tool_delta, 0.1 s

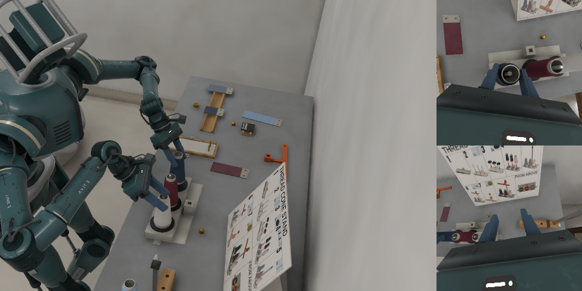R -55 987 1047, 71 70 0, 0 0 -100, 48. L -28 1142 1414, 48 83 -28, -50 0 -87, 43. Base. Camera 1283, 6 60 80, 100 -9 0

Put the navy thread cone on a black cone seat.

R500500500 L492500512500500500490 B500500500
